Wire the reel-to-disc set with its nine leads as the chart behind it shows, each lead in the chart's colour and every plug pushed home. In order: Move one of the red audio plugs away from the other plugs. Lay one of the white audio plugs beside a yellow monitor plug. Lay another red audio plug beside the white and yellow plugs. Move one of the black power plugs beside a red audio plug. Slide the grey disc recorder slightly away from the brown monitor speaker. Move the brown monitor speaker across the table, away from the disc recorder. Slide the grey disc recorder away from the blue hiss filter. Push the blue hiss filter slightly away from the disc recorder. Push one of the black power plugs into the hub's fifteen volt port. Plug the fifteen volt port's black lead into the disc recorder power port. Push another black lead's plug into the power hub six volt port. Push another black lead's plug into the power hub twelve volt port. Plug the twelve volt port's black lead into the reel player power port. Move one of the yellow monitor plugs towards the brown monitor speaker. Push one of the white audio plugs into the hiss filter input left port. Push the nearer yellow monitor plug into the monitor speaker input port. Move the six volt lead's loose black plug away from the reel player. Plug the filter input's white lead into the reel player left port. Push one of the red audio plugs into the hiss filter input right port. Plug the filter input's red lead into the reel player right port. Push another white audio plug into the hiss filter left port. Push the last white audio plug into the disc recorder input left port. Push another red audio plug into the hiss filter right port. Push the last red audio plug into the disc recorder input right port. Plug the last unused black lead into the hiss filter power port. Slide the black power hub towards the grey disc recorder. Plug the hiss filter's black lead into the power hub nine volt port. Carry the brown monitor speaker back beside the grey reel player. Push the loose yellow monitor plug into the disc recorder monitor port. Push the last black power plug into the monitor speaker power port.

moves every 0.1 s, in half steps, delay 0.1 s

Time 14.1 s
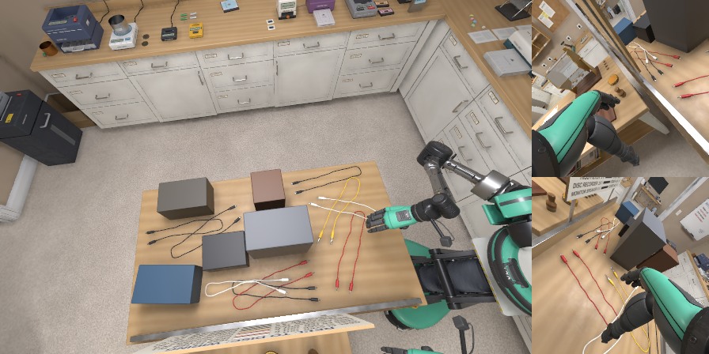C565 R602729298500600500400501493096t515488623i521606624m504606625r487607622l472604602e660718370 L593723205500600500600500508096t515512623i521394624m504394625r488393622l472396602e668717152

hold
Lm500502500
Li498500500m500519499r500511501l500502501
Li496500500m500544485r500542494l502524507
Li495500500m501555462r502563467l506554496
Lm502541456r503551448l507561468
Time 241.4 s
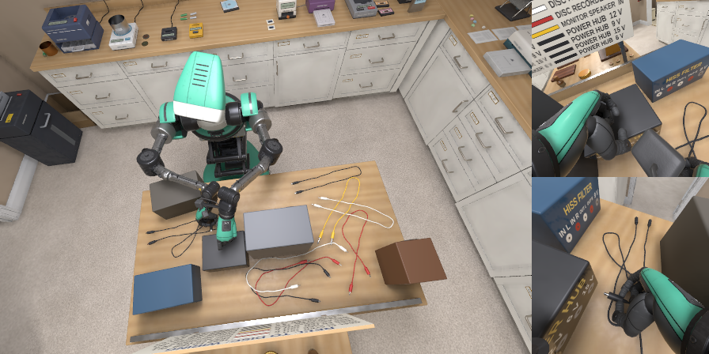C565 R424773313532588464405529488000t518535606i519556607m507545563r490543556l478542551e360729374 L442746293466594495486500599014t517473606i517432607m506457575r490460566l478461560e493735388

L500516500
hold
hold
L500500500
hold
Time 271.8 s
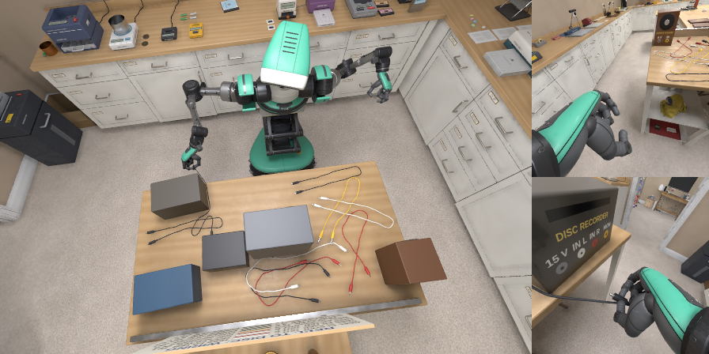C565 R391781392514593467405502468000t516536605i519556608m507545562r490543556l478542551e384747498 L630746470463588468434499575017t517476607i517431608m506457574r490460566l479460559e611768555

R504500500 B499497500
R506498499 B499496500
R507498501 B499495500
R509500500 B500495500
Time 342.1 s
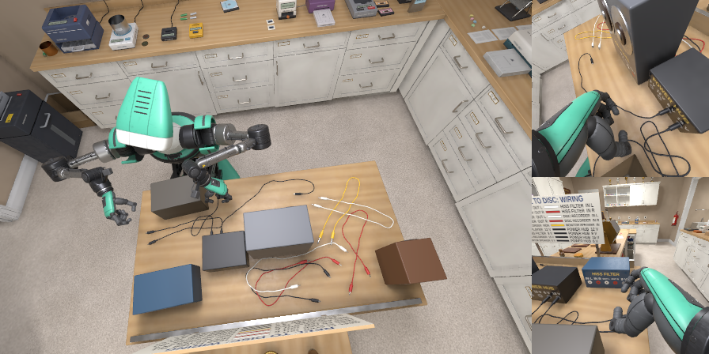C565 R351733315564575482495481402018t517524606i517569608m506544575r490540566l478539560e246735374 L436743330475592469405471490019t516477607i517429607m506457574r490460566l479460559e482717397

R401500554507512506500
R401500554508512508500
R400500555508512508500
R400498555510514507500e486538602
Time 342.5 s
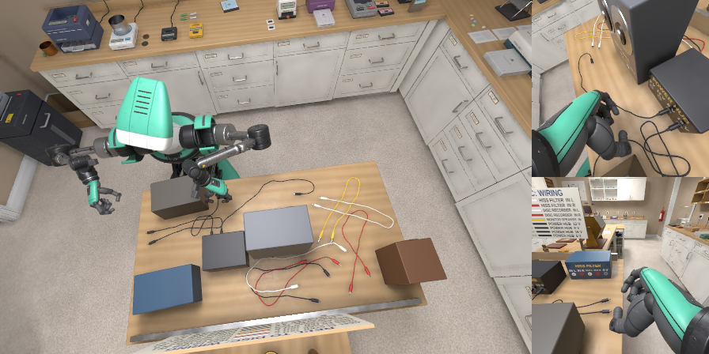C565 R331733326560577479486484402018t517524606i517569608m506544575r490540566l478539560e238740396 L436743330475592469405471490019t516477607i517429607m506457574r490460566l479460559e482717397

R400498555509512505500e499542597
R401498554509512505500e506546593
R400500557507512506500e513546590
R400502557507512506500e518548582
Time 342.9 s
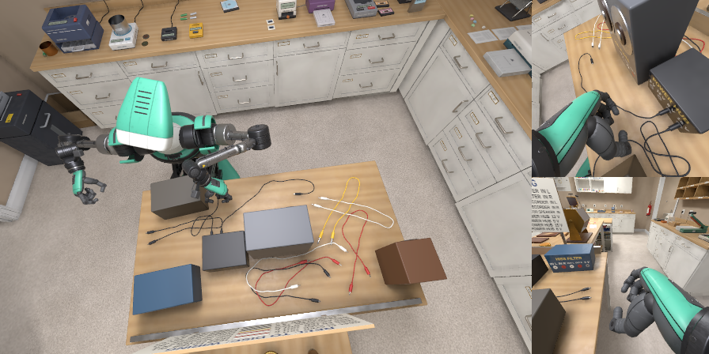C565 R307733339554581477475489404018t517524606i517569608m506544575r490540566l478539560e237751422 L436743330475592469405471490019t516477607i517429607m506457574r490460566l479460559e482717397

R400500557509512505500e522544569
R402500556509512505500e524538559
R402500556509512505500e524536549
R401502554509512505500
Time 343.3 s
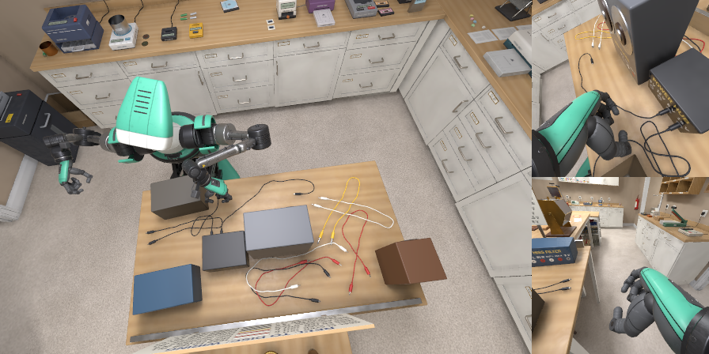C565 R290734348550583475467492406018t517524606i517569608m506544575r490540566l478539560e241758433 L436743330476592469405471490019t516477607i517429607m506457574r490460566l479460559e482717397

R403512553509512505500
R407526552509512505500
R414542549508512503500e539540549
R423552544508512503500e542542541
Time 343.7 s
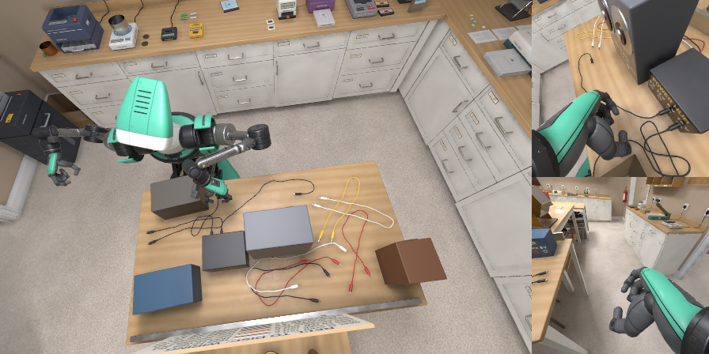C565 R270737359546585475458496409018t517524606i517569608m506544575r490540566l478539560e247765443 L436743330476592469405471490019t516477607i517429607m506457574r490460566l479460559e482717397

R443546534506510504500
R462530523503506503500
R481518512
hold
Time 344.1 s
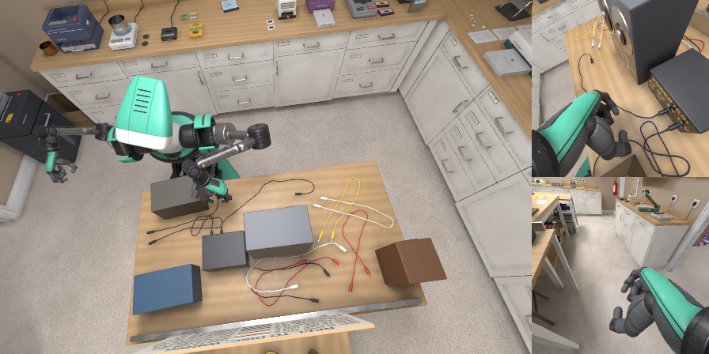C565 R257746366543587475452499412018t517524606i517569608m506544575r490540566l478539560e255772450 L436743330476592469405471490019t516477607i517429607m506457574r490460566l479460559e482717397

hold
R500498500
L498498501
hold
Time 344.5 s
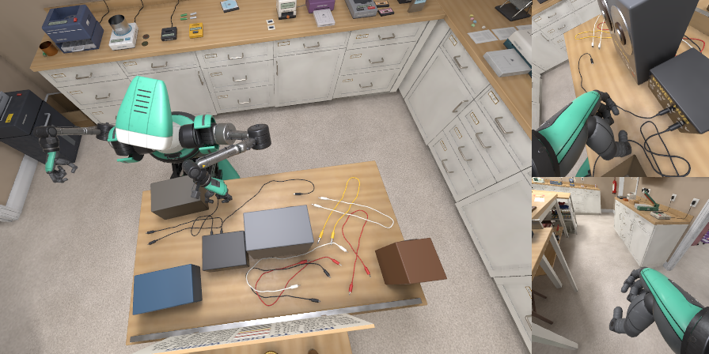C565 R256747366543587476452499412018t517524606i517569608m506544575r490540566l478539560e255772451 L436743330476592469405471490019t516477607i517429607m506457574r490460566l479460559e482717397

B500504500
R500500500 B501513500
B501521500
B501519500
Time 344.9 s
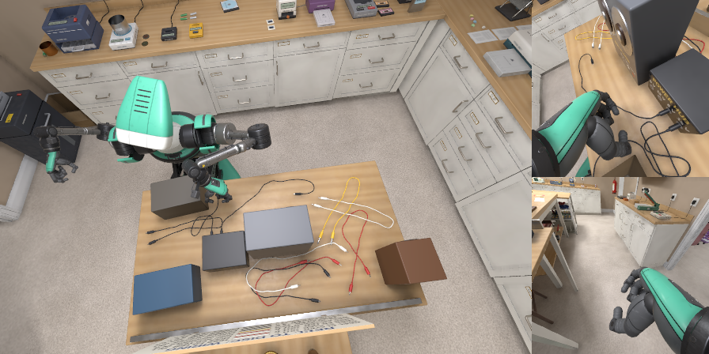C565 R257747367543587476452499412018t517524606i517569608m506544575r490540566l478539560e257772451 L437743330476592469405472490019t516477607i517429607m506457574r490460566l479460559e484717397

hold
hold
hold
hold
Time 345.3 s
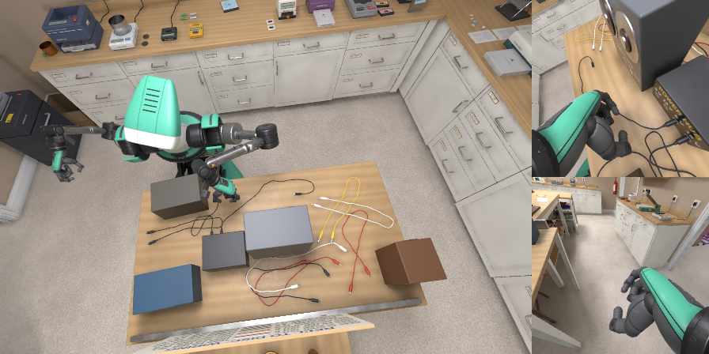C565 R264746367543587476452499412018t517524606i517569608m506544575r490540566l478539560e262772451 L444743330475592469405471490019t516477607i517429607m506457574r490460566l479460559e489717398

hold
hold
hold
hold
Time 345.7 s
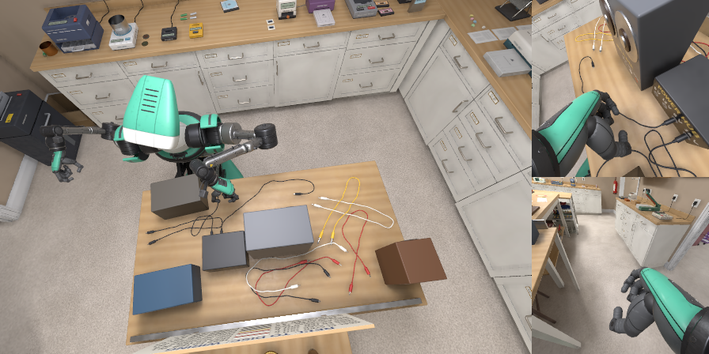C565 R264746367543587476452499412018t517524606i517569608m506544575r490540566l478539560e262772451 L444743330475592469405471490019t516477607i517429607m506457574r490460566l479460559e489717398

L489502496499504498500
L480508489497512497500
L463514479494520496500
L446516471493526494500
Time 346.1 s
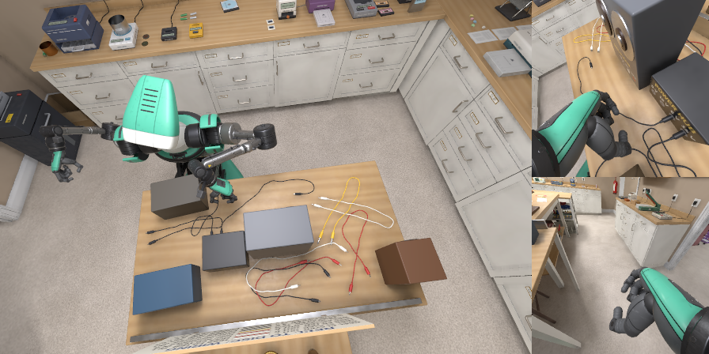C565 R263746367543587476452499412018t517524606i517569608m506544575r490540566l478539560e262772451 L441744329475592469404472494019t516477607i517429607m506457574r490460566l479460559e489716396

L438518468491530495500
L437520466489532496500
L437522466489532496500e482492473
L437522466489532496500e479492472
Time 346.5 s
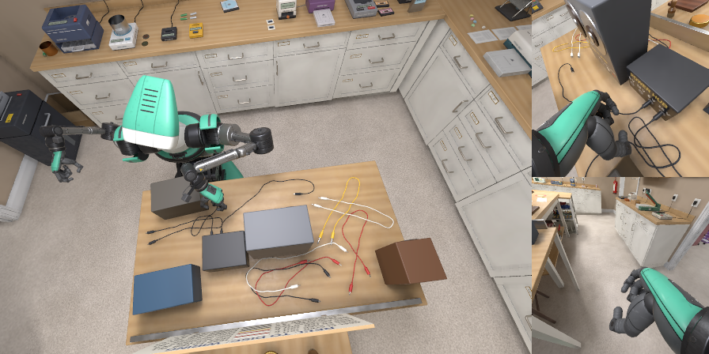C565 R263747367543587476452499412018t517524606i517569608m506544575r490540566l478539560e262772451 L427748322472591469404477518019t516477607i517429607m506457574r490460566l479460559e484714388

L437520466488534497500e482498473
L437520466488534499500e482500473
L437520466487534499500
L436522465487532499500
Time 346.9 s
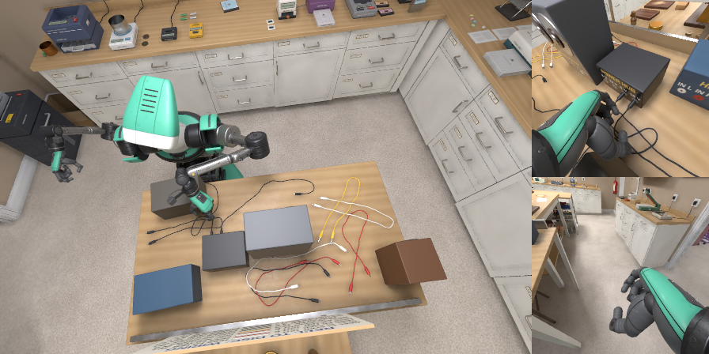C565 R263746367543587476452499412018t517524606i517569608m506544575r490540566l478539560e262772451 L416752315468590470410482539019t516477607i517429607m506457574r490460566l479460559e480714384

L436522465487532501500
L436520465487534501500
L440520467487534501500e486510478
L444518472490534502500e485508480
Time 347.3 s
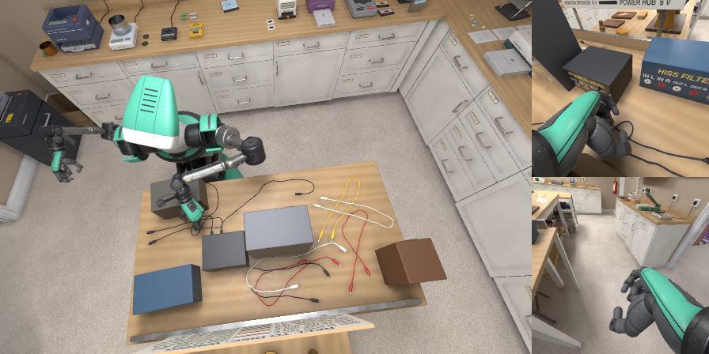C565 R263747367543587476452499412018t517524606i517569608m506544575r490540566l478539560e262772451 L402757308462588470422486561019t516477607i517429607m506457574r490460566l479460559e476716377

L450514476494536501500e492508486
L454512481496536500500
L459512485496536500500
L459510487497536499500
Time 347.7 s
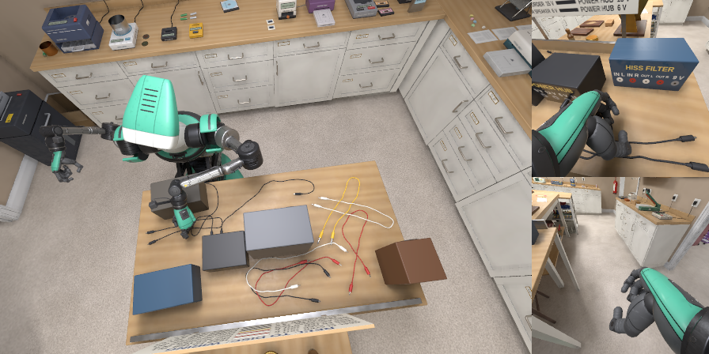C565 R263747367543587476452499412018t517524606i517569608m506544575r490540566l478539560e262772451 L390761302455586478442490581019t516477607i517429607m506457574r490460566l479460559e473718373

L461510486497536499500
L461510486497536499500
L461510486497538499500
L459508487497538499500e489510485
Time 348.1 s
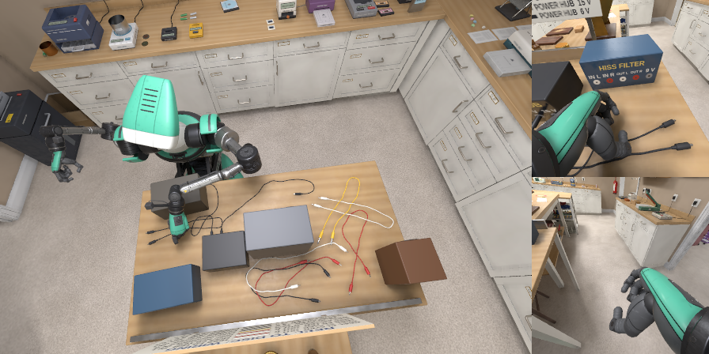C565 R263747367543587476452499412018t517524606i517569608m506544575r490540566l478539560e262772451 L382763300452587488462492592019t516477607i517429607m506457574r490460566l479460559e472721370

L459510487496536500500e485508485
L461510486496536500500
L462510488497536499500
L461510486497536499500
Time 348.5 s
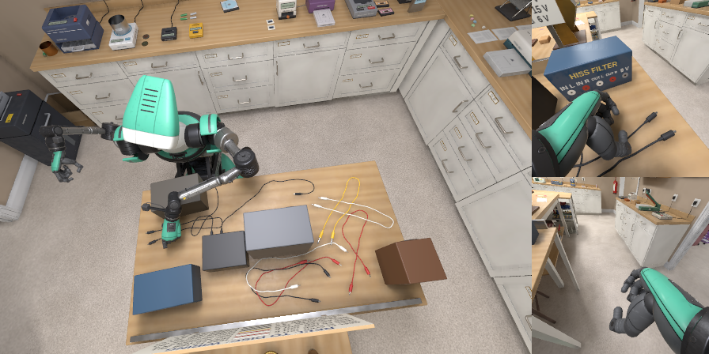C565 R263746367543587476452499412018t517524606i517569608m506544575r490540566l478539560e262772451 L374765298452588499488495599019t516477607i517429607m506457574r490460566l479460559e468723367

L459510487496536500500
L459510487496534500500
L461514491496532502500
L464518494498526501500
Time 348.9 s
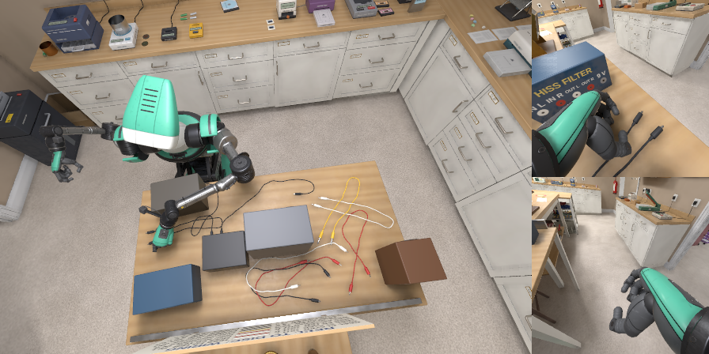C565 R263747367543587476452499412018t517524606i517569608m506544575r490540566l478539560e262772451 L365767295454588509514497599019t516477607i517429607m506457574r490460566l479460559e463727362

L474518496498516501500e481512486
L483514501498508501500e488504492
L493510503e497504497
hold
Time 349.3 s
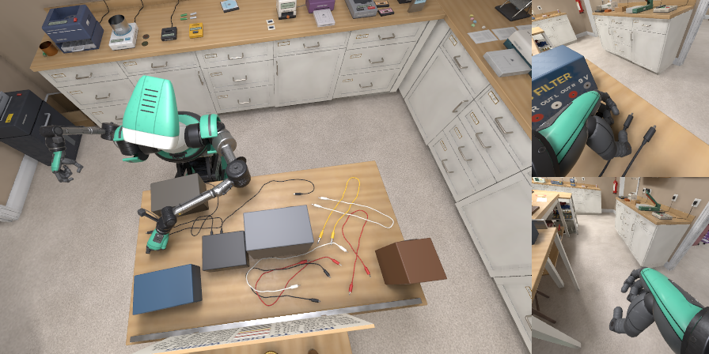C565 R263747367543587476452499412018t517524606i517569608m506544575r490540566l478539560e262772451 L360771294456588514527498596019t516477607i517429607m506457574r490460566l479460559e459730359

hold
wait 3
L503498501
hold
L501498502
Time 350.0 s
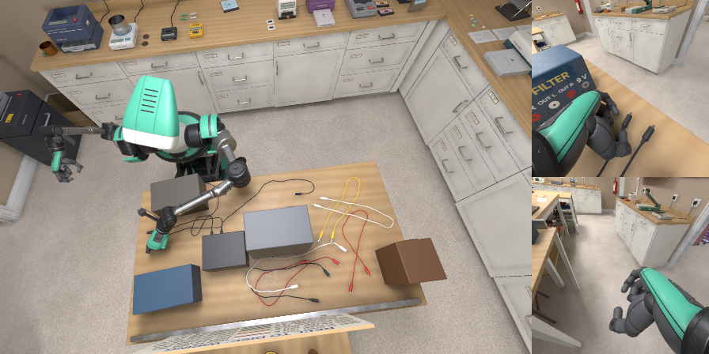C565 R263747367543587476452499412018t517524606i517569608m506544575r490540566l478539560e262772451 L360772295455588514527498596019t516477607i517429607m506457574r490460566l479460559e459731359

hold
hold
L497506497
L490512493
L487522490500498500500
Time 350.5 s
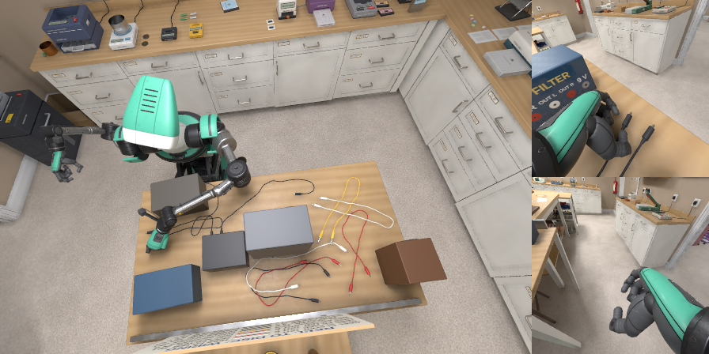C565 R263747367543587476452499412018t517524606i517569608m506544575r490540566l478539560e262772451 L359772295455588514527498596019t516477607i517429607m506457574r490460566l479460559e459731359

L485528491
L487530495500498500500
L490526498
L494518501
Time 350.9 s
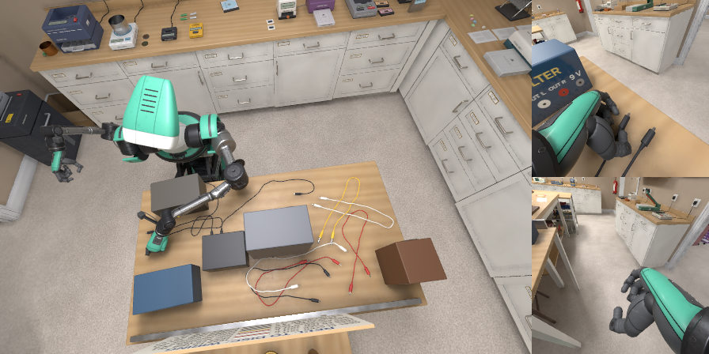C565 R263747367543587476452499412018t517524606i517569608m506544575r490540566l478539560e262772451 L357777293455588514526498596019t516477607i517429607m506457574r490460566l479460559e457733357

L496510500
L498506501
hold
hold
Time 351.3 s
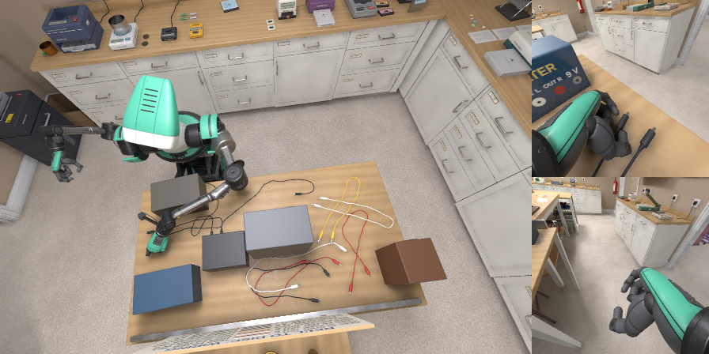C565 R263746367543587476452499412018t517524606i517569608m506544575r490540566l478539560e262772451 L356779292455588513526499597018t517477606i517430607m506457574r490460566l479460559e456734356

L498502501t501495500i500504501e498492501
L499498503
L499496503i500504501
Lt500498500i500505500
Lt500498500i501505500
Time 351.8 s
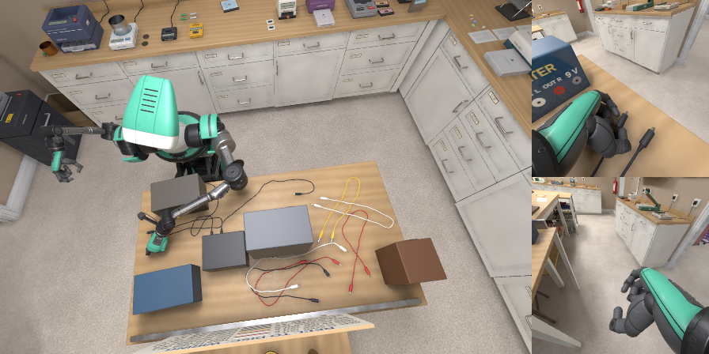C565 R263747367543587476452499412018t517524606i517569608m506544575r490540566l478539560e262772451 L356779293455588514526498597012t517473606i517434608m506457574r490460566l479460559e456733357

Lt500498500i501505500
Lt500497500i501505500
L500498500t500497500i500505500
L500494500t500497500i500505500
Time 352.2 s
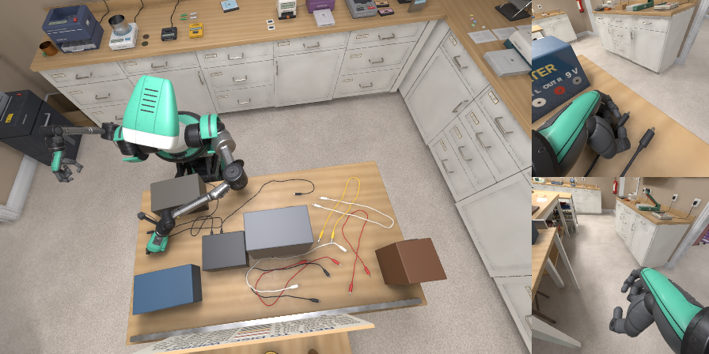C565 R263747367543587476452499412018t517524606i517569608m506544575r490540566l478539560e262772451 L356779293455588514526498596007t517470607i518439608m506457574r490460566l479460559e456733357

L500486500t500499500i500505500
L500478500t501493496i502508495m500500499r500500499l500500499
L500474500t502482489i504517488m500500497r500500497l500500497
L500478500t503474483i505522482
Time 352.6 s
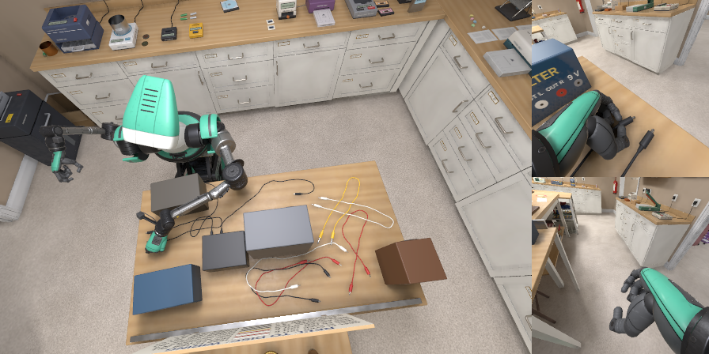C565 R263747367543587476452499412018t517524606i517569608m506544575r490540566l478539560e262772451 L356777293455588514526498597002t517468607i519444608m506457574r490460566l479460559e456732357

L500484500m500500497r500500497
L500492500t503473482i505523483m500500497r500500497l501499498
L500496500t504473479m500500497l501499498
Lt503477483i503516491m500500497r500500497l501499498
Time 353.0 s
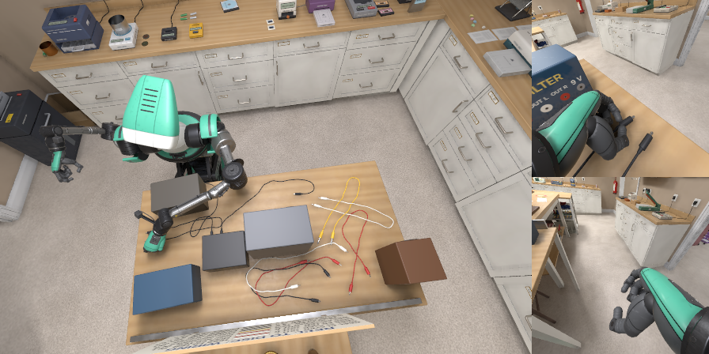C565 R263747367543587476452499412018t517524606i517569608m506544575r490540566l478539560e262772451 L356773293455588514526498596000t518463606i520452602m506457570r490460562l479460556e456731357

Li504517489m500500497r500500497l500500498
Lt503479486i504518487m500500497l500500498
Lt504477485i504519486m500500497r500499497l500500498
Lt504477484m500500497l500499498
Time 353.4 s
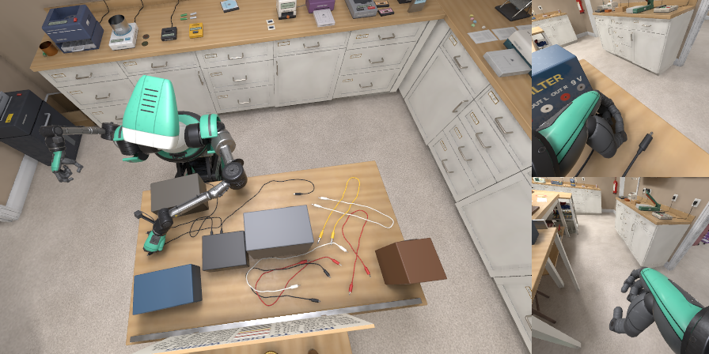C565 R263747367543587476452499412018t517524606i517569608m506544575r490540566l478539560e262772451 L356773293455588514526498597000t517460605i520452605m507457566r490460559l479459553e456731357

L500498500t504478485i504518486r500499499
L502492499t503489493i502507493m500500502r500501502l500500502
L508484499t501505499i499490500m500500508r500501504l501502506
L520480496t501516502i498480502m500500507r500501508l500501504
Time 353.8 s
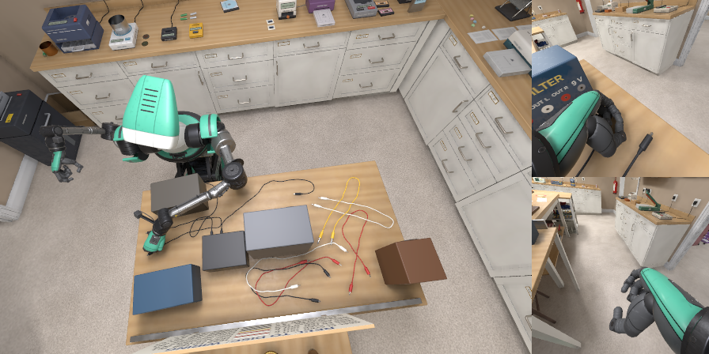C565 R263747367543587476452499412018t517524606i517569608m506544575r490540566l478539560e262772451 L356772292455588514526498597000t517459605i520449605m507457567r490460559l479460554e456731357

L532480493t500517503i498481503
L541482489m500500502r500499504l500500502
L545488487t500504499i499496500m500500503r500500502
L536492488t500500499r500500501
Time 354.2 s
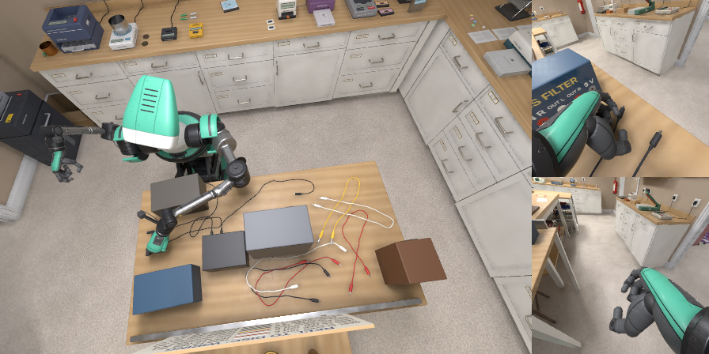C565 R263747367543587476452499412018t517524606i517569608m506544575r490540566l478539560e262772451 L363768291455588514526498597017t517475607i518431608m507457572r491460565l479460557e459731359

L524494494i500501500l500500502
Lt500499500
Li500501500
L500500500l500501501
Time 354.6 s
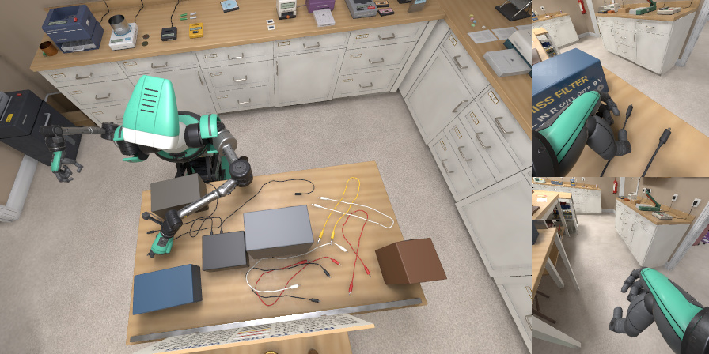C565 R263747367543587476452499412018t517524606i517569608m506544575r490540566l478539560e262772451 L367768290455588514526498597016t517475606i517431608m507457574r491460566l479460559e462732360

Lt500499500i500501500
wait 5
L498498501
hold
hold
hold
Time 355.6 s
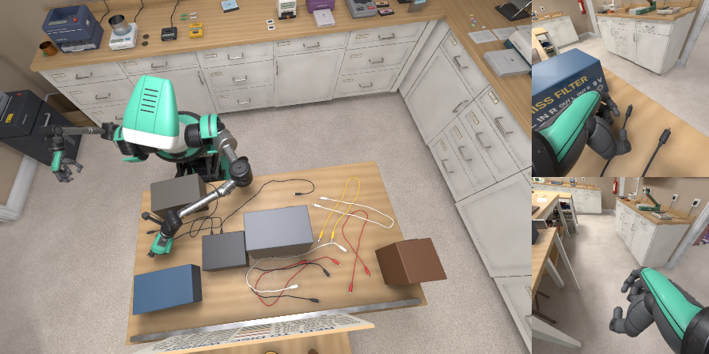C565 R263747367543587476452499412018t517524606i517569608m506544575r490540566l478539560e262772451 L367767289455588514526498597014t517474606i517432608m507457574r491460566l478461560e462732360

L498500496500494500500
L495500493500488500500
L493502488499478498500e488478499
L491502484499470498500e481474495
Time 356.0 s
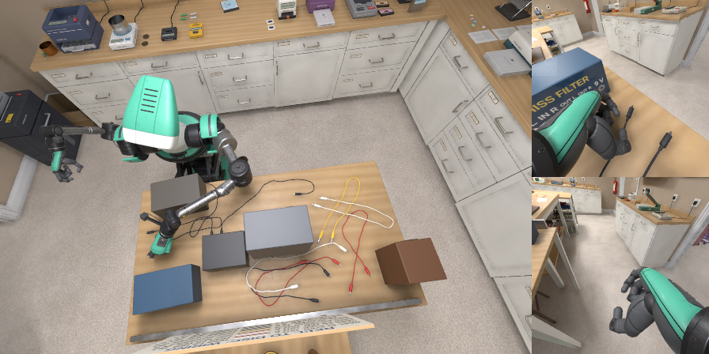C565 R263747367543587476452499412018t517524606i517569608m506544575r490540566l478539560e262772451 L366768288454588511520498598014t517474606i517432608m507457574r491460566l478461560e461731360

L489504481499466498500e475476493
L487504480499466498500e470478491
L486508482499468498500e470482491
L485514485499474498500
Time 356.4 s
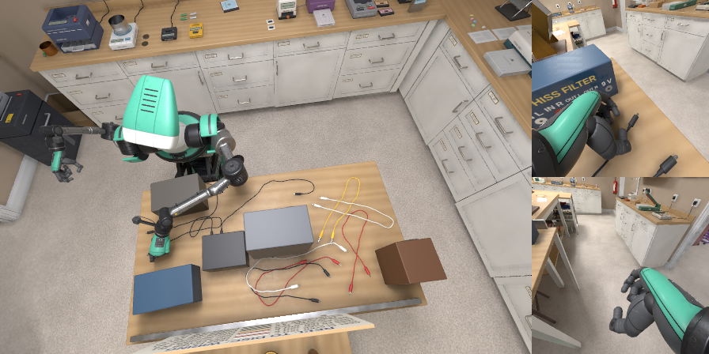C565 R263747367543587476452499412018t517524606i517569608m506544575r490540566l478539560e262772451 L364768284454589500497498600014t517474606i517432608m507457574r491460566l478461560e457726359

L487516490499482498500
L489514494
L495510498
hold
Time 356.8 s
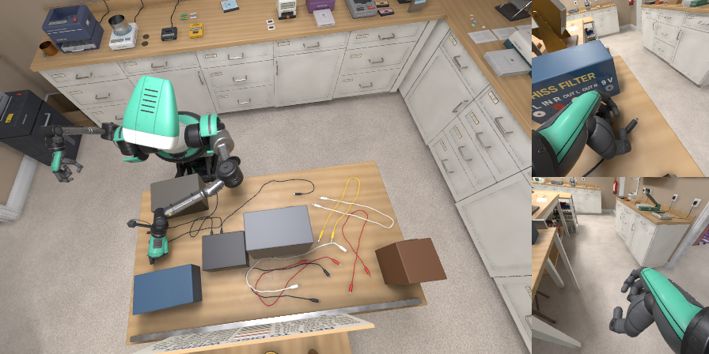C565 R263747367543587476452499412018t517524606i517569608m506544575r490540566l478539560e262772451 L361771282455589495486499599014t517474606i517432608m507457574r491460566l478461560e452725357

hold
hold
L496504502
L490512502
L486522502
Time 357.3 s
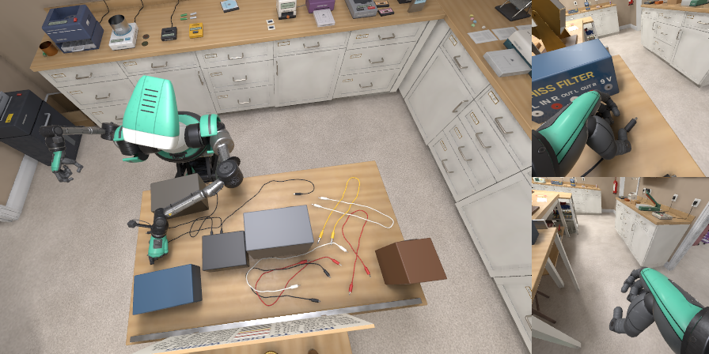C565 R263747367543587476452499412018t517524606i517569608m506544575r490540566l478539560e262772451 L361773282455589495486499599014t517474606i517432608m507457574r491460566l478461560e451725356

L485528500
L489528500
L492524501
L496516500500498500500
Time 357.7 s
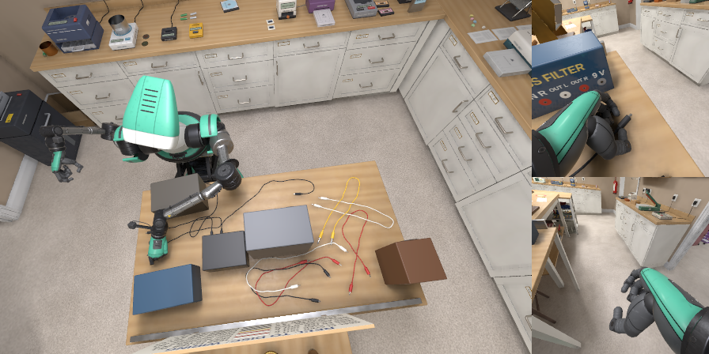C565 R263747367543587476452499412018t517524606i517569608m506544575r490540566l478539560e262772451 L358779282455589495486499599014t517474606i517432608m507457574r491460566l478461560e449728355

L496510500
L498508501
hold
hold
L497502499t500496500i500504500e496494500
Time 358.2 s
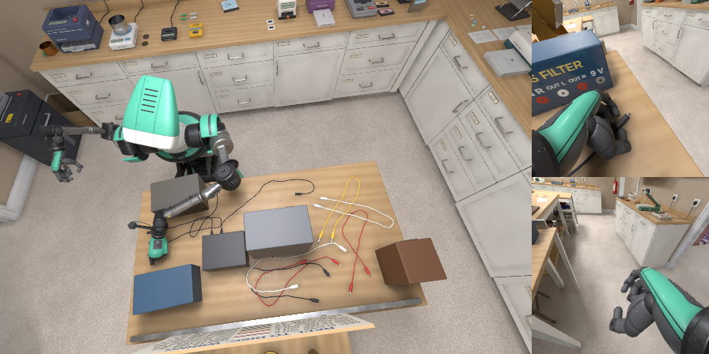C565 R263747367543587476452499412018t517524606i517569608m506544575r490540566l478539560e262772451 L358779282455589494486499599014t517474606i518433607m507457574r491460566l478461560e448729355

L495498498
L495496498i500504501
Lt500497500i500504501
Li500505500
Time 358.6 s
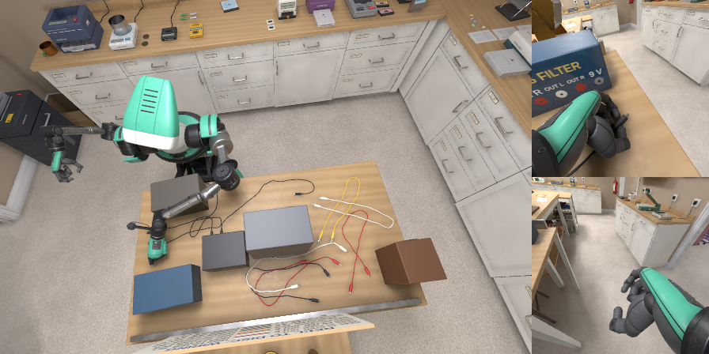C565 R263747367543587476452499412018t517524606i517569608m506544575r490540566l478539560e262772451 L357779281455589495486499599007t517469606i518437608m507457574r491460566l478461560e447728354

Lt501498500i501505500
Lt501497500i501505500
Lt500497500i500503500
L500494500t501493496i502508495m500500499r499499499l501500499
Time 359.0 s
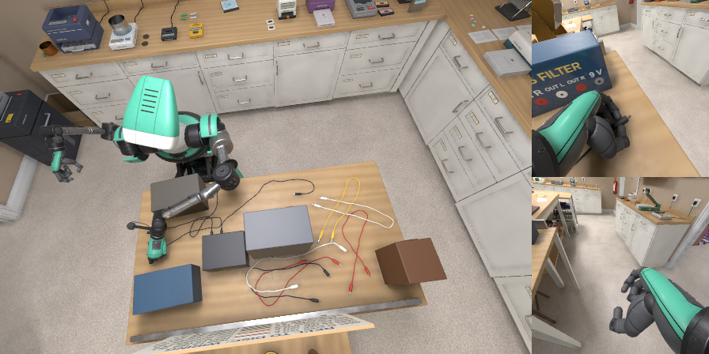C565 R263747367543587476452499412018t517524606i517569608m506544575r490540566l478539560e262772451 L357779281455589495486499599003t518467607i519442609m507457574r491460566l478461560e447728354

L500486500t502484490i504516488m500500497r500500497l501500497
L500478500t503478485i505521483r500500497
L500472500i504520485m500500497r500500497l501500497
L500476500t503476484i505522484m500500497r500500497l501500497
